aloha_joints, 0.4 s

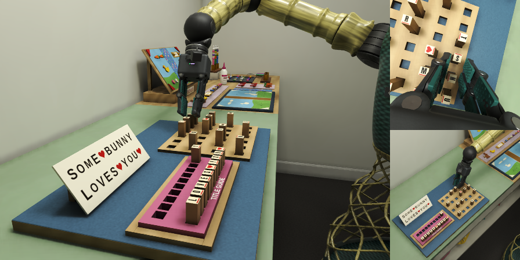R joints 119 41 58 109 -69 -48 -8, 751 -76 850, 18 38 -91, 91 -42 0, 26. Torso joints 461. Camera 866 703 1036, -16 -94 -30, -99 16 1
[2.083, 0.715, 1.008, 1.896, -1.202, -0.831, -0.140, 0.23, 0.461]

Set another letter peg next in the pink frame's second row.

[2.081, 0.715, 1.004, 1.899, -1.207, -0.825, -0.137, 0.23, 0.461]
